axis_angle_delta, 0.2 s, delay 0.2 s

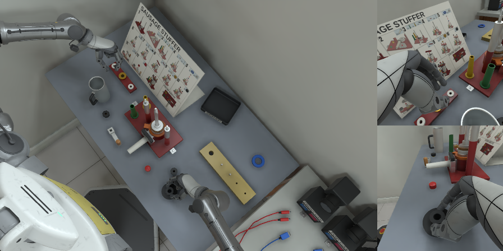R 352 -128 27, -54 31 -79, 50 87 0, 17, tips 15 28 134, 17 73 136, 7 48 68, -11 47 60. L 554 380 161, -24 -34 -91, -82 58 0, 20, tips 16 -32 134, 26 -69 135, 6 -69 135, -11 -43 72. Base. Camera 236 -211 1340, 27 15 -95, 65 -76 7

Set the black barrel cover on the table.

right position: 0.0 0.0 -0.1; gripper: 2.7; thumb: -0.1 -0.9 0.1; index: 0.0 0.7 0.0; middle: 0.0 -0.2 0.7; ring: 0.0 -0.1 0.6
left position: 0.0 0.0 0.0; gripper: 2.0; thumb: 0.0 0.1 0.0; index: 0.0 0.0 0.0; middle: 0.0 0.0 0.0; ring: 0.1 0.0 0.0
base: 0.0 0.0 0.0
